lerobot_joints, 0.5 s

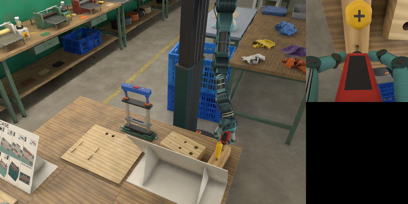R joints 61 22 61 26 -51 137, 343 -394 164, -1 1 -100, -88 47 2, 41, tips 0 -29 152, 26 15 152, -24 14 151. Torso joints 832. Base. Camera 648 -1447 1166, -49 64 -59, 80 60 -2
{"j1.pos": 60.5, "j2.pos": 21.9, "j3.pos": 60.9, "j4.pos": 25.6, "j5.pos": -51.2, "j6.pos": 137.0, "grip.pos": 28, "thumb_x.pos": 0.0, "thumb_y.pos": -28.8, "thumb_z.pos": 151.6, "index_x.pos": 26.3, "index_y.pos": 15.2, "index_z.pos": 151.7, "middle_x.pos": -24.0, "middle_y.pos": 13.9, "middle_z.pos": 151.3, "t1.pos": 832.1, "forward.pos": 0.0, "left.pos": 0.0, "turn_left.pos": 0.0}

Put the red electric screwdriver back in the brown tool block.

{"j1.pos": 60.6, "j2.pos": 24.0, "j3.pos": 51.1, "j4.pos": 29.0, "j5.pos": -44.3, "j6.pos": 132.1, "grip.pos": 18, "thumb_x.pos": 1.0, "thumb_y.pos": 8.2, "thumb_z.pos": 129.6, "index_x.pos": -13.7, "index_y.pos": -19.8, "index_z.pos": 117.7, "middle_x.pos": 12.0, "middle_y.pos": -2.1, "middle_z.pos": 126.9, "t1.pos": 832.2, "forward.pos": 0.0, "left.pos": 0.0, "turn_left.pos": 0.0}
